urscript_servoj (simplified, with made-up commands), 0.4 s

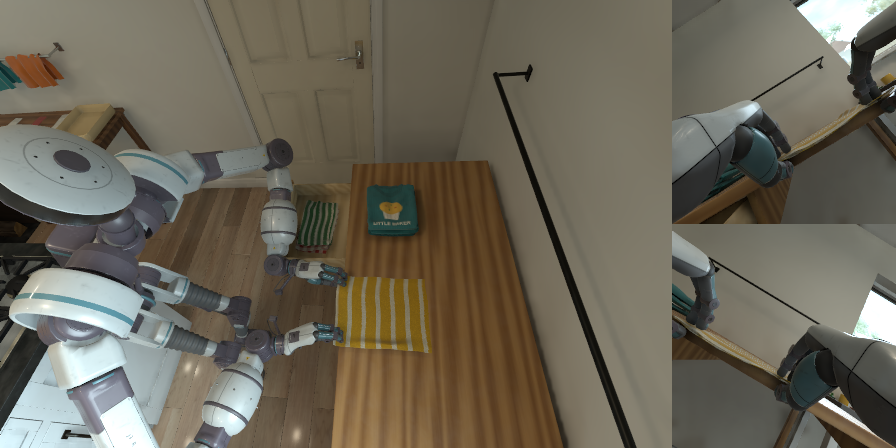R joints 61 50 -88 122 -60 -72 106, 605 -92 783, 80 11 -58, 58 7 81, 14, tips 22 42 152, 30 76 155, 6 77 155. L joints 80 49 -111 121 -57 -84 114, 604 107 782, 82 -10 -57, -56 7 -82, 15, tips 22 -41 152, 30 -76 155, 6 -77 155. Torso joints 433. Base. Camera 764 -411 1886, -14 57 -81, 99 8 -12
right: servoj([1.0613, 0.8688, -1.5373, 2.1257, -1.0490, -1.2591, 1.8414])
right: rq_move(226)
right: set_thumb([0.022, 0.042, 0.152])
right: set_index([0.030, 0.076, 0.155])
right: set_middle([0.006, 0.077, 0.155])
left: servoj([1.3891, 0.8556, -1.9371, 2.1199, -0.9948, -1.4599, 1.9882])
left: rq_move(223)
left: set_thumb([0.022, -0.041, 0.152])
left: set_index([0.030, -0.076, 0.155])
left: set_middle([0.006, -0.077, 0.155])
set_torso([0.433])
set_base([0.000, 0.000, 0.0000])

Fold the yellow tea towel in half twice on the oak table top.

right: servoj([1.0592, 0.8717, -1.5349, 2.1352, -1.0512, -1.2619, 1.8378])
right: rq_move(234)
right: set_thumb([0.022, 0.043, 0.153])
right: set_index([0.030, 0.072, 0.155])
right: set_middle([0.006, 0.075, 0.155])
left: servoj([1.3889, 0.8607, -1.9348, 2.1316, -0.9924, -1.4605, 1.9806])
left: rq_move(234)
left: set_thumb([0.022, -0.043, 0.153])
left: set_index([0.030, -0.073, 0.155])
left: set_middle([0.006, -0.073, 0.154])
set_base([0.000, 0.000, 0.0002])
